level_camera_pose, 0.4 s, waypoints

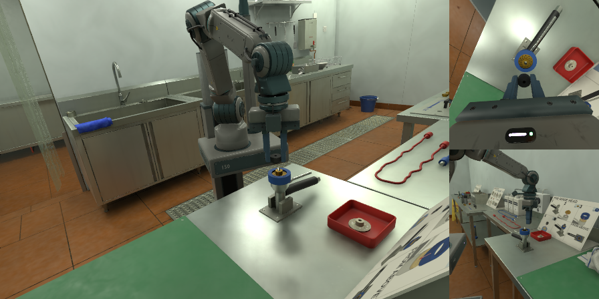R 96 254 571, 0 100 0, 98 0 -22, 26. Base. Camera 1205, -4 36 93, 99 11 0
R524563393500600500598500478026 B500500500

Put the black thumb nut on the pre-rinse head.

R527568398500600500595500530000
